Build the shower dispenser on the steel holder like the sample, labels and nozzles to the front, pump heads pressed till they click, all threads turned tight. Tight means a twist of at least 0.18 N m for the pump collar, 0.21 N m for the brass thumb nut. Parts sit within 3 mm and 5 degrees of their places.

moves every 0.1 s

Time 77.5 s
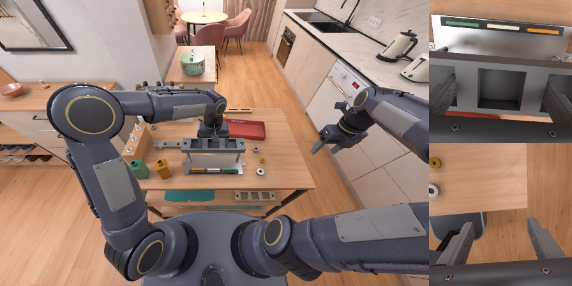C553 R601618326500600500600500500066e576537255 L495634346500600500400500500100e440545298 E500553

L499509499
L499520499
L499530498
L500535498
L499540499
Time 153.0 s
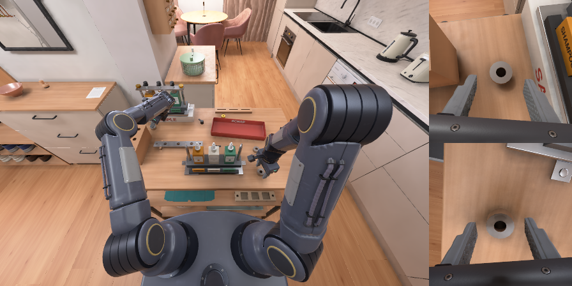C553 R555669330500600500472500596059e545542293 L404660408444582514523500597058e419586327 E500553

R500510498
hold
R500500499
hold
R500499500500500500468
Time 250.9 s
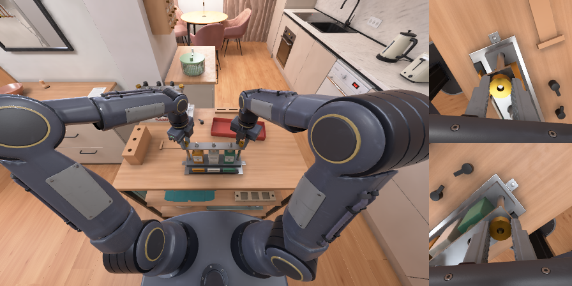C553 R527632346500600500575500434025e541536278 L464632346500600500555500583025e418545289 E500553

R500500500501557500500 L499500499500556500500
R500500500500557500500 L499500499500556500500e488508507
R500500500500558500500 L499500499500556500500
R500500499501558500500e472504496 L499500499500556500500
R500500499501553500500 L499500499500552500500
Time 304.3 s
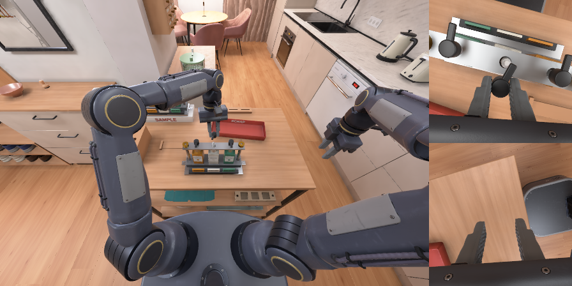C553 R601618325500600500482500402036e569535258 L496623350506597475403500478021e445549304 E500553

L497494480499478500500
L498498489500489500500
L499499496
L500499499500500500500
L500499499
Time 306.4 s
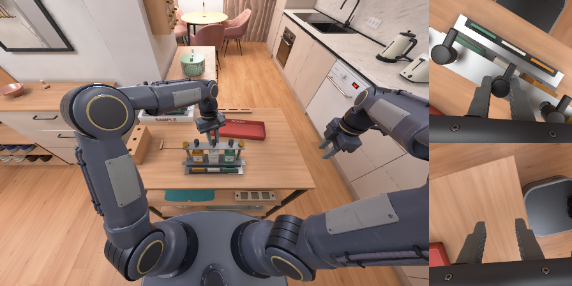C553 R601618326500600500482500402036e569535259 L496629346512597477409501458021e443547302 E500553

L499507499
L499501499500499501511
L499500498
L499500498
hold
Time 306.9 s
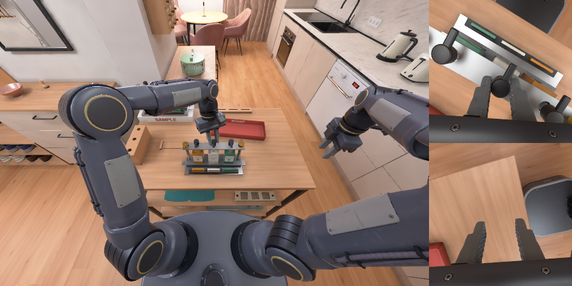C553 R601618325500600500482500402036e569535258 L495629345511597477410500457030e442546301 E500553

hold
L499499499
hold
hold
L499488499
L498477496
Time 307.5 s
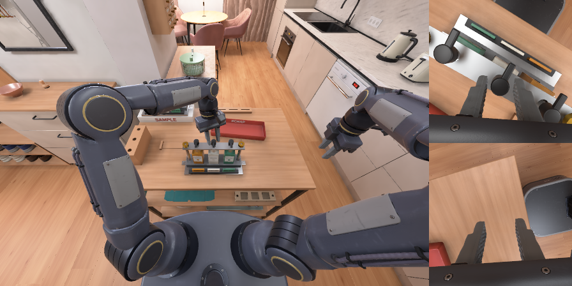C553 R601618325500600500482500402036e569535258 L495625345511597477410500457032e442546300 E500553

L494472482
L490471467
L486471456
L484473452
L485478454
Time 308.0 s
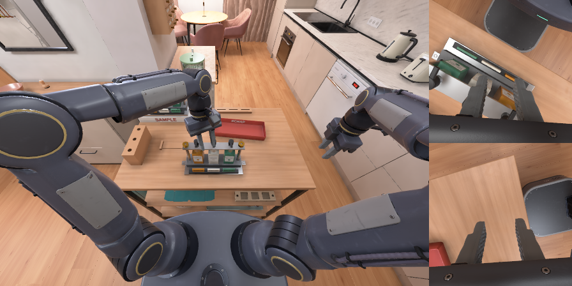C553 R601618325500600500482500402036e569535258 L489610326511597477410501457032e433538283 E500553

L486482458
L489487467
L493491476
L496496488
L498499496
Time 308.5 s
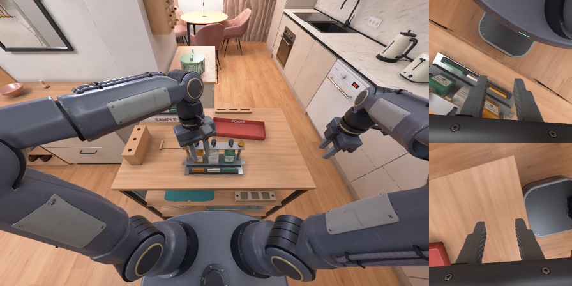C553 R601618326500600500482500402036e569535258 L485605313511597477410500457032e426536270 E500553

hold
hold
hold
hold
hold
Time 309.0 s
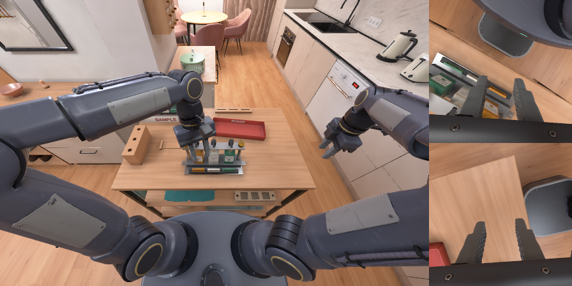C553 R601618326500600500482500402036e569535258 L485606313511597477410500457032e426536270 E500553

hold
hold
hold
hold
hold
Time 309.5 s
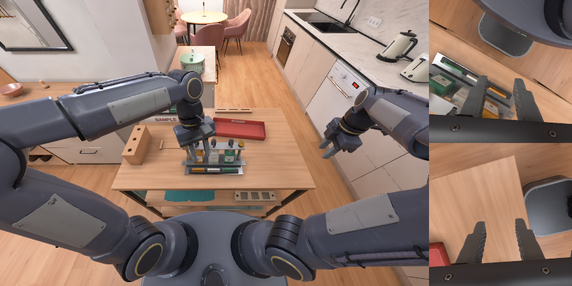C553 R601618326500600500482500402036e569535258 L485606313511597477410500457032e426536270 E500553

done
